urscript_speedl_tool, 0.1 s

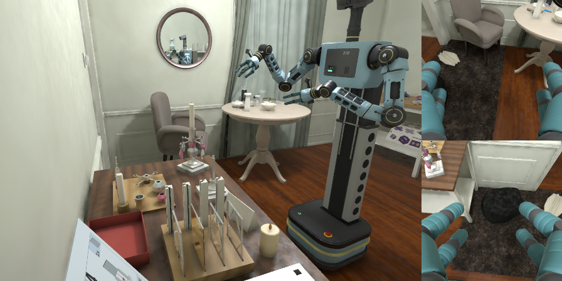R 195 122 1652, -69 64 -34, -44 0 90, 61, tips 19 -39 131, 19 39 131, -19 39 131, -19 -39 131. L 481 252 1464, -46 37 80, 87 0 50, 112, tips 19 66 131, 19 -66 131, -19 -66 131, -19 66 131. Base. Camera 1306, 0 32 95, 100 0 0

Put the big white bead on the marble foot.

speedl(in_tool([0.001, -0.003, -0.001, 0.00, 0.00, 0.00]), a=5) # right
rq_move(115) # right
set_thumb([0.000, 0.000, 0.000]) # right
set_index([0.000, 0.000, 0.000]) # right
set_middle([0.000, 0.000, 0.000]) # right
set_ring([0.000, 0.000, 0.000]) # right
speedl(in_tool([0.000, 0.003, -0.001, 0.00, 0.00, 0.00]), a=5) # left
rq_move(0) # left
set_thumb([0.000, 0.000, 0.000]) # left
set_index([0.000, 0.000, 0.000]) # left
set_middle([0.000, 0.000, 0.000]) # left
set_ring([0.000, 0.000, 0.000]) # left
set_base([0.040, 0.283, 0.17])
